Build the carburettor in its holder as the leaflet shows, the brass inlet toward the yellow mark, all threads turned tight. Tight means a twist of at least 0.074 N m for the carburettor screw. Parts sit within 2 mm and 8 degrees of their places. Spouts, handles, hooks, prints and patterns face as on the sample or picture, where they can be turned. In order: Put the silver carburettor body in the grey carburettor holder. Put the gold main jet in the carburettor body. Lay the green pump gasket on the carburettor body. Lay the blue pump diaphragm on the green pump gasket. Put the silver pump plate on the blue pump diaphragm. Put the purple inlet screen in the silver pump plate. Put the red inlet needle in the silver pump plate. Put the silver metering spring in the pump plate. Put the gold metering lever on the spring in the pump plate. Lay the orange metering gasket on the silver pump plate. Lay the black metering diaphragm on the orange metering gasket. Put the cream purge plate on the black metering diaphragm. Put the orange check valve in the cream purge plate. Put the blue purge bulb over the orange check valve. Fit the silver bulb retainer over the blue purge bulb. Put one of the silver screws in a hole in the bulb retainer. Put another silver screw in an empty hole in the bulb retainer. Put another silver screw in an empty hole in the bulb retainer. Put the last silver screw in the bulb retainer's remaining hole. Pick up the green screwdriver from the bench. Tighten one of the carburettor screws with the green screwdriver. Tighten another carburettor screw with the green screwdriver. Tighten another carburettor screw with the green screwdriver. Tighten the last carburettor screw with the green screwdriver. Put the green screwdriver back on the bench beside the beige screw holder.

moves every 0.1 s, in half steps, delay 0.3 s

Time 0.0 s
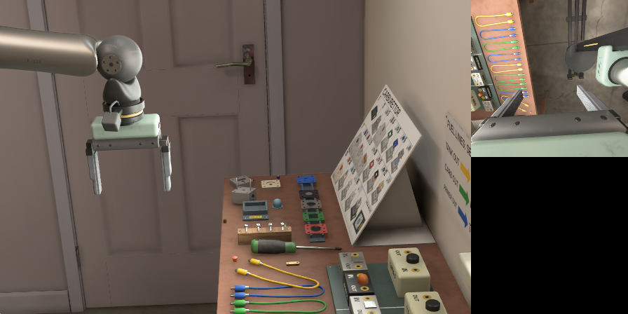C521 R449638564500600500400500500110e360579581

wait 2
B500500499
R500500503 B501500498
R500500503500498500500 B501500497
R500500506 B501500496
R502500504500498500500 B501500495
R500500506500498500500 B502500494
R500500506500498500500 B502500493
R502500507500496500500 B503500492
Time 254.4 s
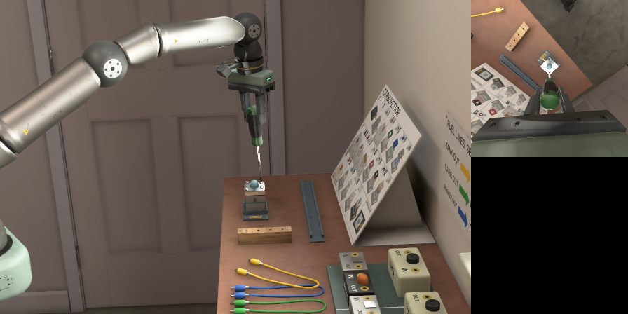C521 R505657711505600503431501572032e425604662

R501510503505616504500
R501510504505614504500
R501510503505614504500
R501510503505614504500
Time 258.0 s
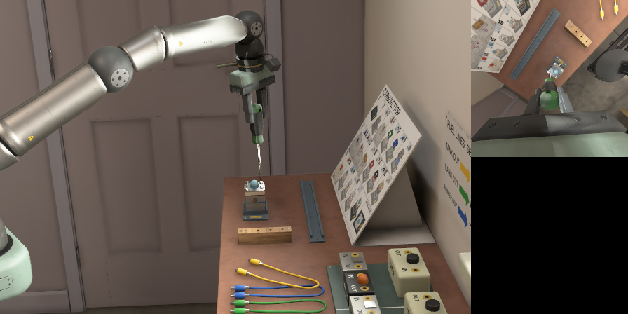C521 R505656711504600503435505424032e428607660

R500516500499468497500
R499510497502530501500
R501510498505584504500
R500510500504608506500
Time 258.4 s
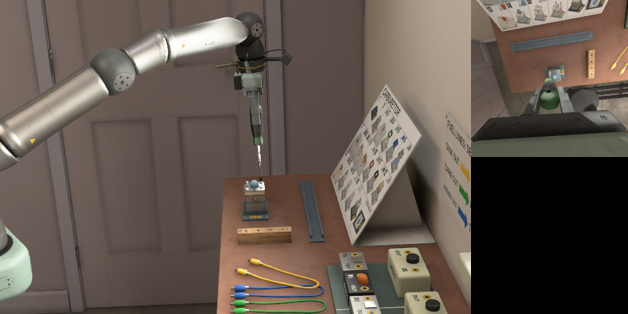C521 R506657711505600502494503400032e429608659

R500510500505614504500
R498510499505614504500
R498510499505614504500
R499510502504614506500
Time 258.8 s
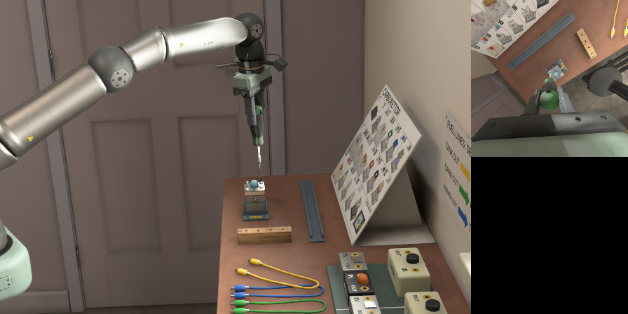C521 R506657711505600503439505421032e428607659

R499510502504614506500
R497510501505614504500
R497510501505614504500
R499510502505614504500
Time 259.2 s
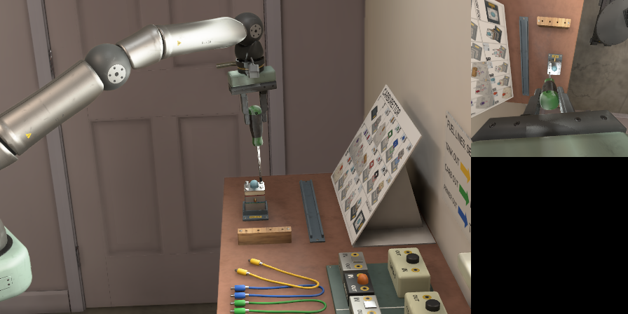C521 R505657711505600503401505484032e427606660

R499510502505614504500
R499510502505614504500
R499510502505614504500
R501510504505614504500
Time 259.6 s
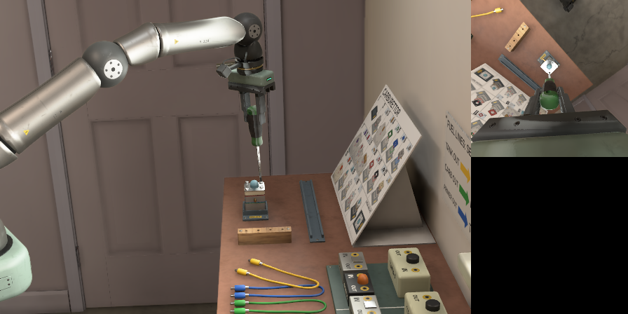C521 R505657711505600503431501572032e425604662

R501510503505614504500
R501510503505614504500
R501510503505614504500
R503510503505616504500
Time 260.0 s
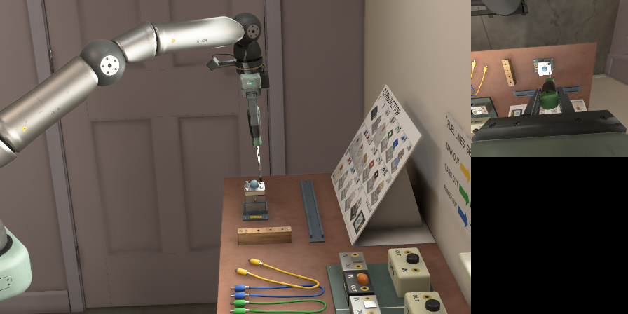C521 R504657711505600504510496599032e424604664

R503510503505614504500
R501510503505614504500
R502510501505608504500
R502510501501568503500
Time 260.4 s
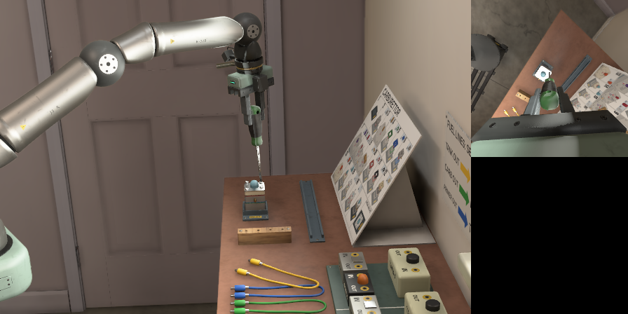C521 R505657711505600504575494566032e423605666

R502510501499524502500
hold
hold
R500498500498484499500
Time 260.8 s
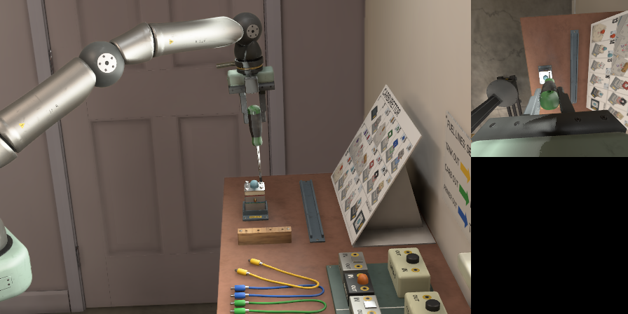C521 R505657712505600504600495501032e422606667

R500490500498462499500
R500490500496430499500
R498496499495400496500
R498498499495386496500
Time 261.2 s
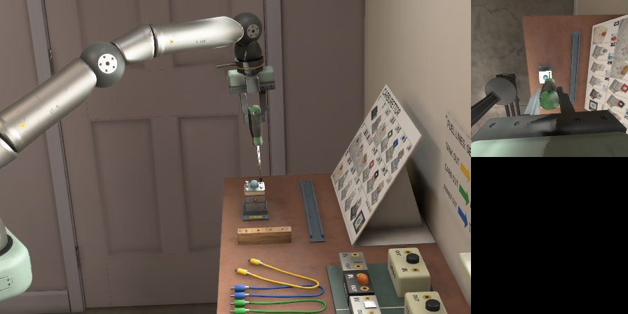C521 R505657712505600503599495509032e422606667

R497496497494384498500
R499500497494384498500
R500500500495384496500
R501498498495384496500
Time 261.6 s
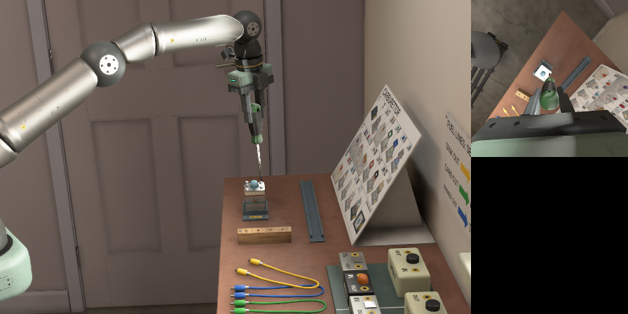C521 R505656711505600503565494576032e423605666

R501500496494384498500
R501500498494384498500
R501500498495384496500
R501498498495384496500
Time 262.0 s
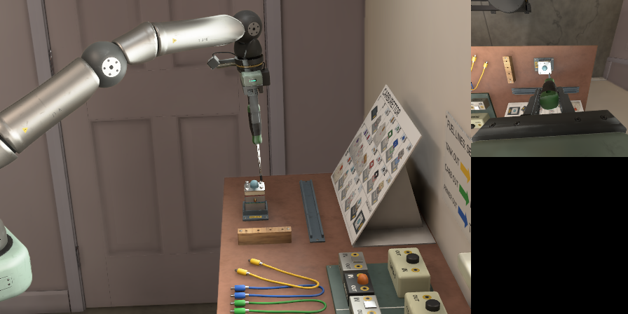C521 R505656711504600503482498598032e424605664

R501500498495384496500
R502500501494384498500
R502500501494384498500
R502502501495384496500
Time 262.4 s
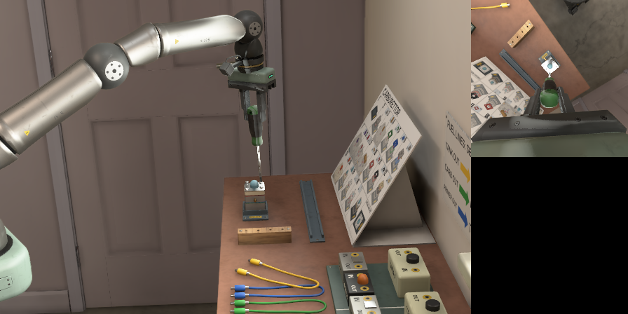C521 R505656711504600503412502547032e425605662

R500498500495384496500
R502498501495384496500
R502498501494384498500
R501498503495384496500
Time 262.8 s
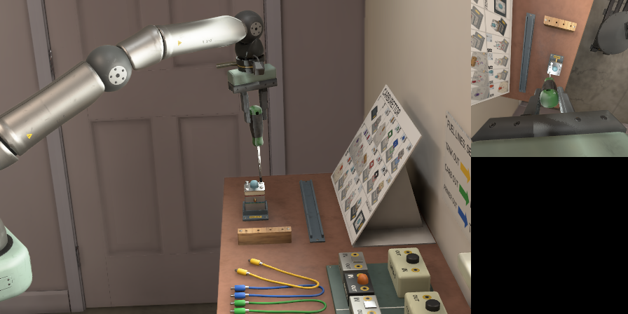C521 R505656711504600503408505460032e427606661

R501500503495390496500
R500510500497422497500
R500518500499466497500
R502520501502528501500
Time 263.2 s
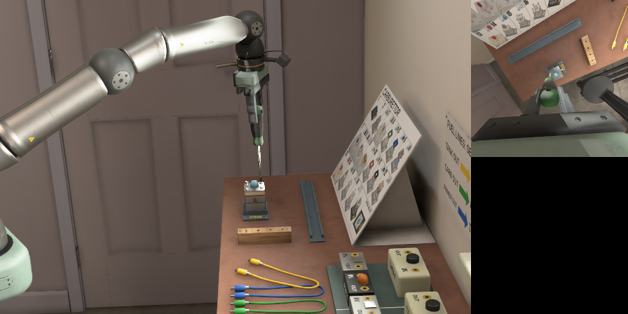C521 R506656711504600502473503404032e428608660

R504518501503582503500
R502518501503604503500
R501520498505608504500
R501520498505608504500
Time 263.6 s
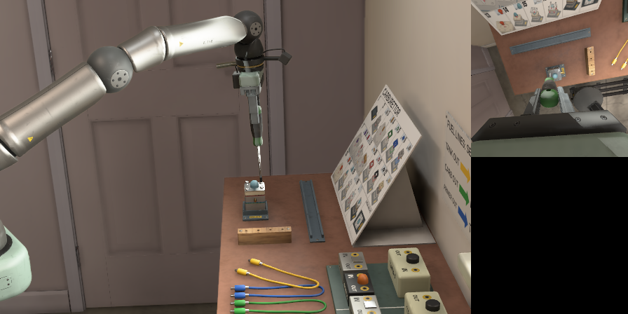C521 R505656711505600503479504402032e428607659

R502520501504608506500
R499520502502608505500
R499520502503608503500
R499520502505610504500
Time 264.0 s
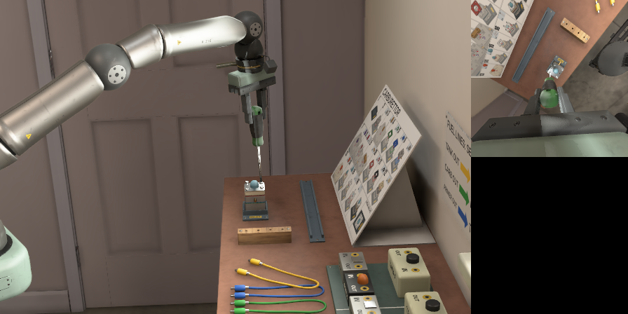C521 R505656710505600504415506448032e427605660

R499520502504610506500
R499518502504610506500
R499518502505608504500
R499518502505608504500
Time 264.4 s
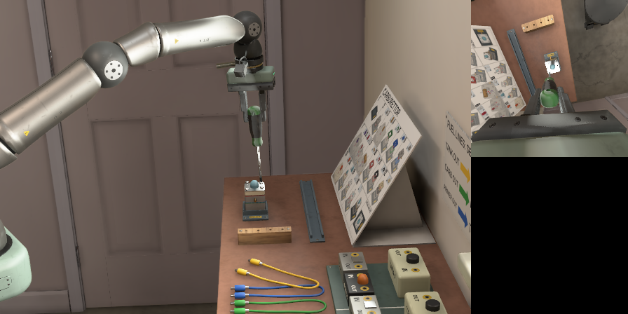C521 R505656710505600503404504527032e426605661

R501518504504610506500
R501518504504610506500
R501520503505608504500
R501520503505608504500
